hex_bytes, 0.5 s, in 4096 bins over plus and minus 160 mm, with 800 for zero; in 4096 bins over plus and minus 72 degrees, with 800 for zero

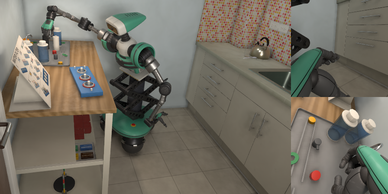R -678 562 1871, 0 99 11, -13 11 -98, 8, tips 18 31 106, 18 64 108, 6 44 74, -10 40 66, -22 39 59. L 324 1159 1797, 79 55 27, -3 48 -87, 96, tips 15 12 123, 21 -106 124, 4 -106 125, -13 -107 122, -28 -104 102. Base. Camera 1532, 6 47 88, 99 -12 0

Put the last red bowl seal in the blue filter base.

4603218A27DA80282FE9E800800800800800800800800800800800800800800800800800800800800800000800800800800800800800800800800800800800800800800800800
